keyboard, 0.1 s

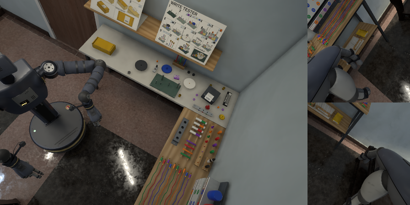R -584 1360 129, 0 100 0, 82 0 -57, 96, tips 15 -12 123, 23 106 124, 6 106 125, -10 40 66, -21 39 60. L -257 1360 455, 0 100 0, -57 0 82, 52, tips 15 -14 124, 24 -80 126, 6 -80 125, -10 -40 66, -21 -39 60. Base. Camera 2324, 11 90 41, 99 -12 0

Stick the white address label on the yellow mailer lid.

R> d1 L> x1 B 13 0 1.3
